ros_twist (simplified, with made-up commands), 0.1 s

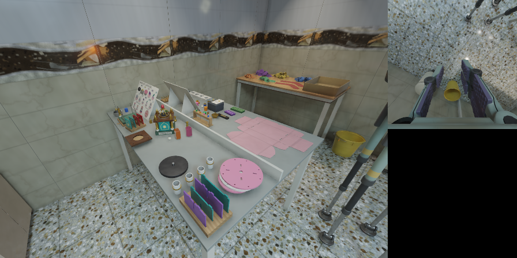R 518 -240 203, 0 0 -100, -32 95 0, 37. Base. Camera -1247 509 663, 67 54 -51, 61 -79 -4

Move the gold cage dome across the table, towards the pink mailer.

twist: {linear: {x: 0.000, y: 0.000, z: 0.000}, angular: {x: 0.00, y: 0.00, z: 0.00}}
gripper: {position: 0.037}
cmd_vel: {linear: {x: 0.179, y: 0.003}, angular: {z: 0.49}}
